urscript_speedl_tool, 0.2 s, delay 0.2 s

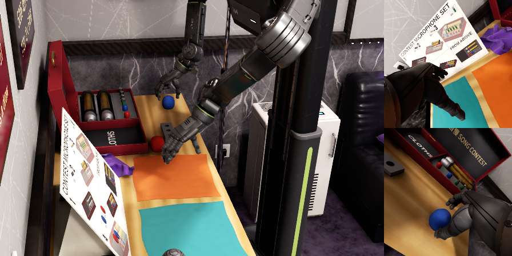R -67 862 1879, 0 100 -1, -98 0 -21, 61, tips 13 4 106, 20 78 106, 5 77 105, -8 34 55, -18 33 50. L -6 734 1221, 0 100 0, 92 0 39, 81, tips 13 10 103, 18 -89 104, 3 -90 105, -11 -90 102, -24 -88 86. Base. Camera 911, 1 47 88, 100 -3 0

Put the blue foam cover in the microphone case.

speedl(in_tool([0.002, -0.001, 0.027, 0.00, 0.00, 0.00]), a=5) # right
rq_move(53) # right
set_thumb([0.000, 0.000, 0.000]) # right
set_index([0.000, 0.000, 0.000]) # right
set_middle([0.000, 0.000, 0.000]) # right
set_ring([0.000, 0.000, 0.000]) # right
set_little([0.000, 0.000, 0.000]) # right
speedl(in_tool([0.000, 0.000, 0.000, 0.00, 0.00, 0.00]), a=5) # left
rq_move(0) # left
set_thumb([0.000, 0.000, 0.000]) # left
set_index([0.000, 0.000, 0.000]) # left
set_middle([0.000, 0.000, 0.000]) # left
set_ring([0.000, 0.000, 0.000]) # left
set_little([0.000, 0.000, 0.000]) # left
set_base([0.000, 0.000, 0.00])
